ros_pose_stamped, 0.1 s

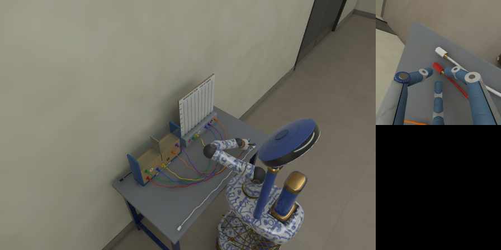R 327 -352 41, -1 -67 -74, 1 74 -67, 27, tips 0 -21 146, 19 11 146, -18 10 146. Base. Camera -269 986 1768, 47 -50 -72, -75 -66 -3
pose: {position: {x: 0.3271, y: -0.3518, z: 0.0410}, orientation: {x: -0.007, y: -0.932, z: 0.361, w: 0.004}}
gripper: {position: 0.0267}
thumb: {thumb_x: 0.0000, thumb_y: -0.0214, thumb_z: 0.1463}
index: {index_x: 0.0186, index_y: 0.0110, index_z: 0.1462}
middle: {middle_x: -0.0183, middle_y: 0.0104, middle_z: 0.1461}
base: {forward: 0.0000, left: 0.0000, turn_left: 0.000}

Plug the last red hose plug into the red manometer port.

pose: {position: {x: 0.3273, y: -0.3601, z: 0.0213}, orientation: {x: -0.007, y: -0.932, z: 0.362, w: 0.003}}
index: {index_x: 0.0187, index_y: 0.0116, index_z: 0.1462}
middle: {middle_x: -0.0187, middle_y: 0.0105, middle_z: 0.1461}
